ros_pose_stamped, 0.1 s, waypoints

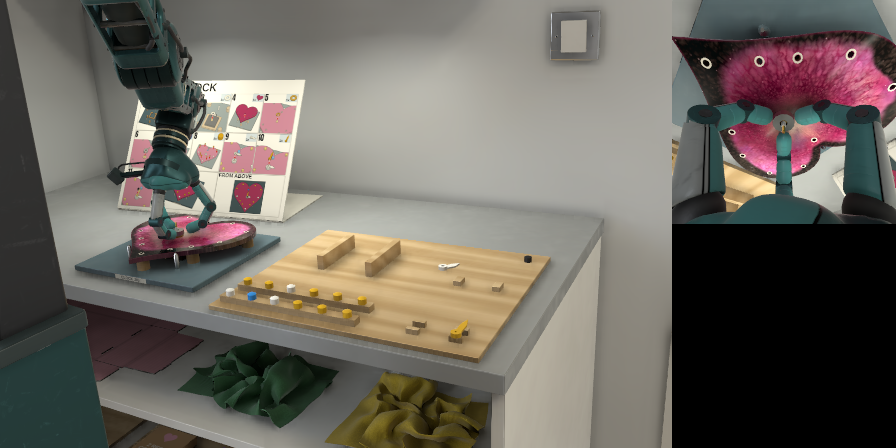R 424 305 903, 1 0 -100, 96 28 1, 29, tips 0 -23 137, 20 11 136, -19 11 136. Base. Camera -411 -641 1314, 77 55 -32, 56 -82 -7
pose: {position: {x: 0.4243, y: 0.3052, z: 0.9028}, orientation: {x: 0.601, y: 0.799, z: 0.004, w: 0.002}}
gripper: {position: 0.0287}
thumb: {thumb_x: 0.0000, thumb_y: -0.0232, thumb_z: 0.1365}
index: {index_x: 0.0197, index_y: 0.0114, index_z: 0.1363}
middle: {middle_x: -0.0191, middle_y: 0.0111, middle_z: 0.1363}
base: {forward: 0.0000, left: 0.0000, turn_left: 0.000}

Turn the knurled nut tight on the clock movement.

pose: {position: {x: 0.4230, y: 0.3056, z: 0.9032}, orientation: {x: 0.394, y: 0.919, z: 0.007, w: 0.004}}
gripper: {position: 0.0288}
thumb: {thumb_x: 0.0000, thumb_y: -0.0231, thumb_z: 0.1365}
index: {index_x: 0.0200, index_y: 0.0114, index_z: 0.1365}
middle: {middle_x: -0.0188, middle_y: 0.0107, middle_z: 0.1358}
base: {forward: -0.0005, left: 0.0000, turn_left: 0.000}
